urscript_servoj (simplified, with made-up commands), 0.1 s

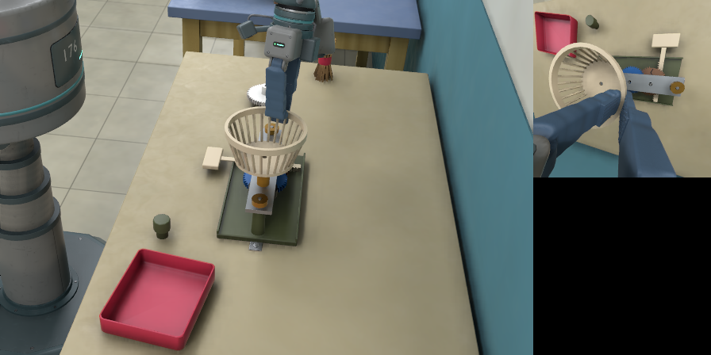R joints 12 48 96 -28 39 22, 588 -197 162, -6 -29 -96, 22 93 -29, 4. Torso joints 256. Camera 656 -1173 771, -7 80 -60, 99 12 5
servoj([0.2167, 0.8401, 1.6677, -0.4804, 0.6870, 0.3926])
rq_move(244)
set_torso([0.256])

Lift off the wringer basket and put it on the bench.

servoj([0.2445, 0.7847, 1.6536, -0.4520, 0.7394, 0.2833])
rq_move(255)
